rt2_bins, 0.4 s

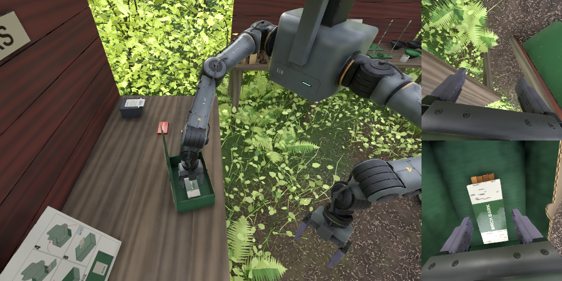R 596 -51 54, 0 0 -100, -92 40 0, 74. L 488 442 192, 34 12 -93, -3 99 12, 94. Base. Camera 869 396 855, -45 -53 -72, -78 63 2

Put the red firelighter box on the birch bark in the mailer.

0 117 105 180 127 129 125 53 128 128 128 128 128 128 0 128 128 128
